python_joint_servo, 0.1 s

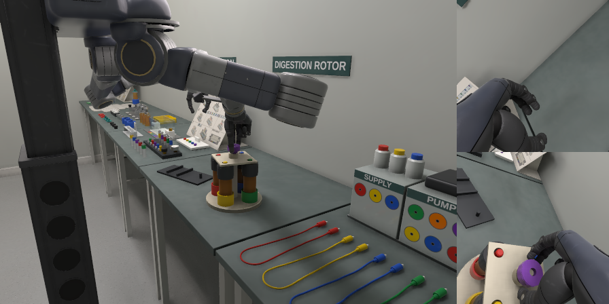R joints 36 74 -97 116 51 -62 39, 397 -7 971, 0 -2 -100, 67 74 -1, 45, tips 15 17 124, 24 77 125, 6 76 125, -10 41 63, -22 40 56. L joints 86 64 -70 106 68 -77 1, 454 377 1033, 0 0 -100, -99 16 0, 36, tips 15 -21 124, 24 -72 126, 6 -73 125, -10 -40 66, -21 -39 60. Torso joints 627. Base. Camera -102 -842 1245, 48 83 -29, 87 -50 -1
right.servo_j([0.633, 1.296, -1.689, 2.030, 0.888, -1.075, 0.672])
right.gripper.move(0.045)
right.move_thumb(0.015, 0.017, 0.124)
right.move_index(0.024, 0.077, 0.125)
right.move_middle(0.006, 0.076, 0.125)
right.move_ring(-0.010, 0.041, 0.063)
right.move_little(-0.022, 0.040, 0.056)
left.servo_j([1.505, 1.122, -1.230, 1.849, 1.181, -1.343, 0.025])
left.gripper.move(0.036)
left.move_thumb(0.015, -0.021, 0.124)
left.move_index(0.024, -0.072, 0.126)
left.move_middle(0.006, -0.073, 0.125)
left.move_ring(-0.010, -0.040, 0.066)
left.move_little(-0.021, -0.039, 0.060)
torso.move(0.627)
base.move(0.000, 0.000, 0.000)

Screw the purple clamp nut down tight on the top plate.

right.servo_j([0.674, 1.362, -1.696, 1.922, 1.272, -0.891, 0.097])
right.move_thumb(0.014, 0.017, 0.124)
right.move_index(0.023, 0.077, 0.125)
right.move_middle(0.007, 0.076, 0.125)
right.move_ring(-0.010, 0.041, 0.065)
right.move_little(-0.022, 0.040, 0.058)
left.gripper.move(0.037)
left.move_ring(-0.010, -0.041, 0.065)
